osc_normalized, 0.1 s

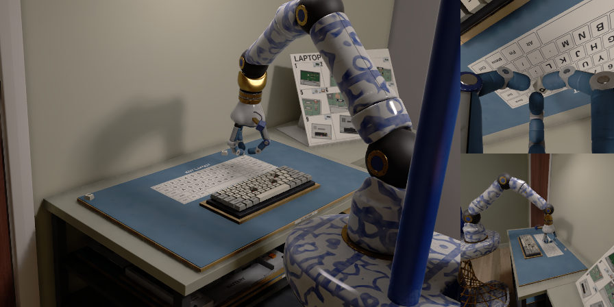R 574 -180 67, 6 -2 -100, 85 53 5, 17, tips 0 -17 132, 15 7 132, -14 7 133. Base. Camera -382 976 635, 61 -71 -36, -74 -67 6

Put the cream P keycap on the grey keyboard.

[-0.128, 0.007, -0.001, 0.001, 0.018, 0.272, 0.81, 0.000, 0.000, 0.000, 0.000, 0.000, 0.000, 0.000, 0.000, 0.000, 0.000, 0.000, 0.000]
